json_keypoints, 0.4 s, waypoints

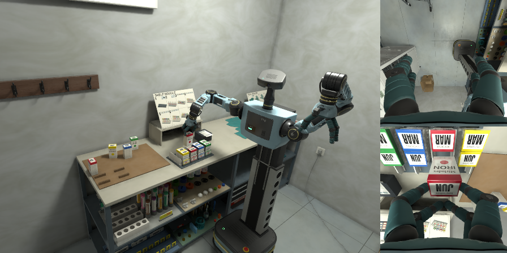R 342 -438 227, 2 -32 -95, 100 7 0, 49, tips 19 -31 131, 19 34 131, -19 9 125, -19 -7 125. L 343 438 580, 0 0 -100, 0 -100 0, 112, tips 19 66 131, 19 -66 131, -19 -66 131, -19 66 131. Base. Camera 1326 793 969, -58 -71 -40, -79 61 6
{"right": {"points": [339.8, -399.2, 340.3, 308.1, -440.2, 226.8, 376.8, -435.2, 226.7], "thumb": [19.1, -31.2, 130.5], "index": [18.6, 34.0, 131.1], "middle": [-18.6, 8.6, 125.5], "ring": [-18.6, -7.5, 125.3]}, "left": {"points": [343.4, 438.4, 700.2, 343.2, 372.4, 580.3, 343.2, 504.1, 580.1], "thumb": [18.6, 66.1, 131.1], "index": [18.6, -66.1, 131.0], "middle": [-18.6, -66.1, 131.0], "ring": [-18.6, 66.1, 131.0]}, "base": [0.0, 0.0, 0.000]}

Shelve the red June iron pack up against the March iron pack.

{"right": {"points": [335.6, -398.9, 269.9, 311.2, -439.4, 156.3, 365.0, -435.5, 156.2], "thumb": [19.1, -13.2, 126.6], "index": [17.6, 7.0, 124.1], "middle": [-18.6, 7.8, 125.0], "ring": [-18.6, -6.6, 124.8]}, "left": {"points": [343.5, 438.3, 700.2, 343.2, 372.4, 580.3, 343.2, 504.1, 580.2]}, "base": [0.1, 0.1, 0.000]}
